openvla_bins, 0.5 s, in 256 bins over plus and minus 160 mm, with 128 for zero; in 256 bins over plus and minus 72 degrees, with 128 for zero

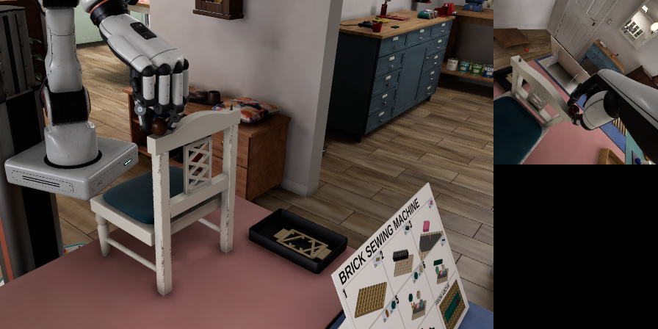R -163 -81 869, -5 90 43, 91 22 -35, 3, tips 5 48 177, 36 82 179, 9 63 106, -14 58 94, -30 57 84. Base. Camera 1460, 5 -90 -44

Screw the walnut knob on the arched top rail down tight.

128 128 128 128 128 128 0 137 126 127 121 131 129 128 128 128 128 128 128 128 128 128 128 128 128
